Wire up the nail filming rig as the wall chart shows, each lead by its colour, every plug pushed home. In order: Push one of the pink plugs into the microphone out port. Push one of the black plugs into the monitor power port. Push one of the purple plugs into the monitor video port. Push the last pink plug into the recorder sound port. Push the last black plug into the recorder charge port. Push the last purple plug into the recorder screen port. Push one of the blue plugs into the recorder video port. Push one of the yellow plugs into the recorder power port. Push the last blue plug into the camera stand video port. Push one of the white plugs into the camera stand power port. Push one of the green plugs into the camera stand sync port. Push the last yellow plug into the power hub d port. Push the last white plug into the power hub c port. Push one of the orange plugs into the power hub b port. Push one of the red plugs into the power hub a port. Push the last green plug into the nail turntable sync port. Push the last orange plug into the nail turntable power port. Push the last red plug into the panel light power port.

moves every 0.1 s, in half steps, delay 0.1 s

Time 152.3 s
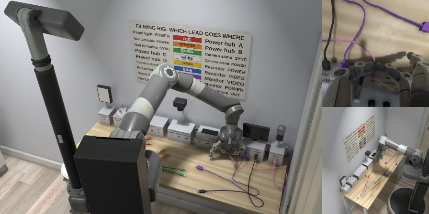C536 R573815579500600494404502529000t500487659i530595676m500508661r470595677e492690570

Rt500493499i500521487m500510499r500519489
R500494500t500493500i500516489m500511501r500517489
R498492498t500494500i500512491m500507501r500515489
R496484489500498500500t500497500m500502500r500512490
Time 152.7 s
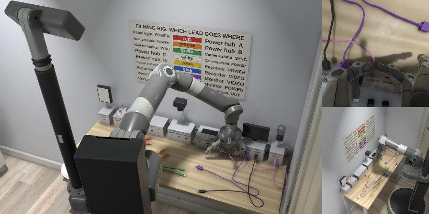C536 R572814579500600495404502529011t500482658i530617663m500516659r470614666e492689570

R491476478500494500500t500499500r500509492
R487468464500484500500t500501500r500504497e482470499
R485464453502472500500r500502498e480462497
R481470442504458503500
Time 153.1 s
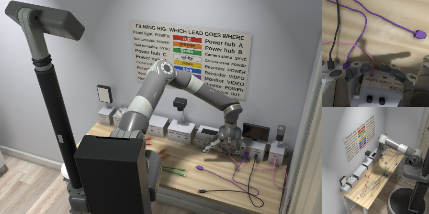C536 R570808573501600495402502520016t500479658i530625657m500518660r470625657e488682570

R478480436504446503500r500499500
R478492434504438503500
R480498436504436503500
R480500434504436503500r500501500
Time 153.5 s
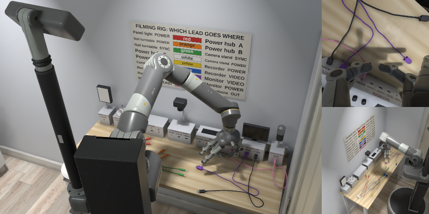C536 R566804561501600499401500483015t500480658i530625657m500518660r470624657e488674567

R480498434503436505500r500500501
R478498434503434507500r500500501
R476502430501430506500
R477508428501428506500e519500493
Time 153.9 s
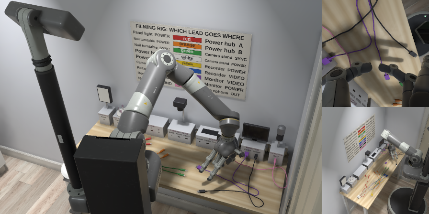C536 R561804546498600502422499438015t500480658i530625657m500518660r470625657e492669564

R477518428501426506500r500501499
R478526432499430506500
R481530440499440506500
R485530455499454504500
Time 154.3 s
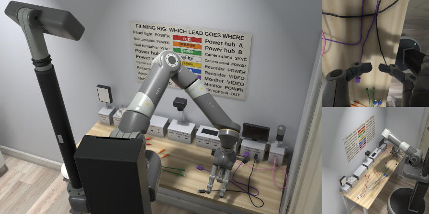C536 R555808530493600500466497406015t500480658i530625657m500518660r470623658e497670562

R490522470500472502500
R494512485500484502500
R497506491
R501502496498498500500
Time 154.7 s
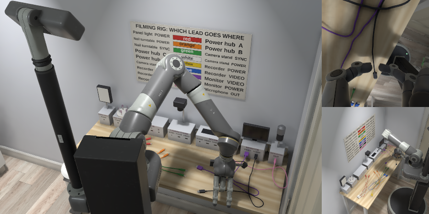C536 R553813523491600498491497400015t500480658i530625657m500518660r470623658e500674562

hold
R500500500500500500500
hold
hold
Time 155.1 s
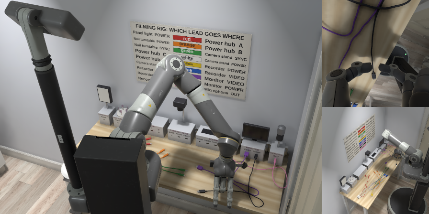C536 R553813523491600497492496400015t500480658i530625657m500518660r470623658e500675562

hold
R486506502500496500500
R469516503500492500500
R451526505500488500500
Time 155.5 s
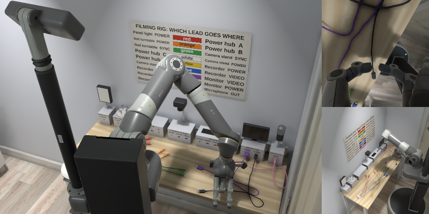C536 R552814523491600497493496400015t500480658i530625657m500518660r470623658e500675562

R439532505500486500500
R445532504500488498500e471518518
R459532504500490500500
R478526501500494500500
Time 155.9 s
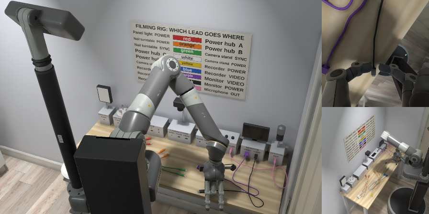C536 R540820524492600496503497400015t500480658i530625657m500518660r470623658e494677566

R494518501t500504500m500496500
R498510500t500505500
Rm500496500
Rt500503501m500496501
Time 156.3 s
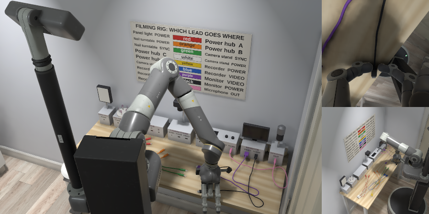C536 R537825524492600496506497400010t500482657i530625657m500516660r470623658e494680567

R500500500t500503501m500496501
Rm500495500
Rt500504500m500495500
Rt500504500m500495500
